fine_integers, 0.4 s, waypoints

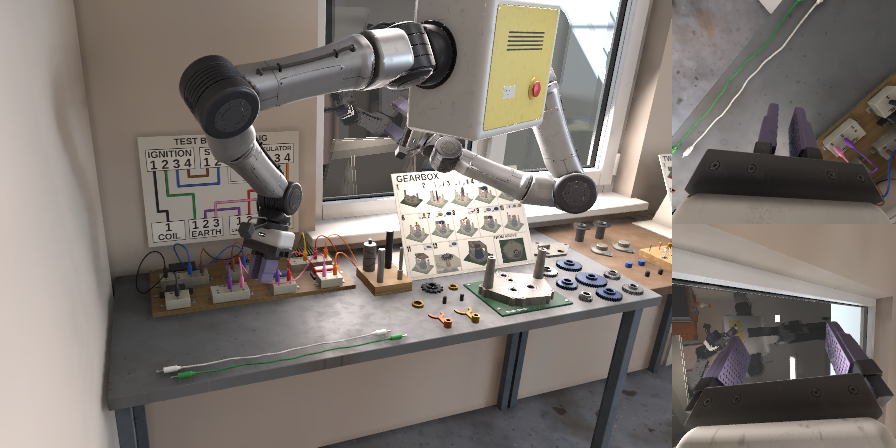R 283 -63 1185, 85 20 48, -52 38 76, 94. L 211 454 909, -6 37 -93, 99 15 0, 17. Base. Camera -616 1082 1411, 65 -67 -35, -71 -70 3
28261,-6330,118497,4603,10436,11526,9400,21056,45440,90883,-18394,-21460,-3532,1688,0,0,0

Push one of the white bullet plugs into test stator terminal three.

28262,-6343,118491,4607,10433,11523,9400,20480,54626,87386,-19764,-16818,-7258,1688,3,-5,2
